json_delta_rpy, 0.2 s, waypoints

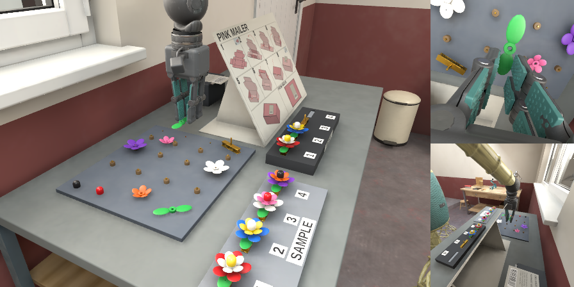R 760 -150 109, 1 0 -100, 94 -33 1, 18. Base. Camera 594 529 404, 13 -87 -48, -99 -16 1

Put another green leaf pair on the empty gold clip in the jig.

{"arm": {"position": {"x": -50.8, "y": 22.4, "z": -0.3}, "rotation": {"roll": 0.3, "pitch": 0.3, "yaw": 0.1}, "grip": 0.15}, "base": {"forward": -0.1, "left": 0.0, "turn_left": 0.0}}
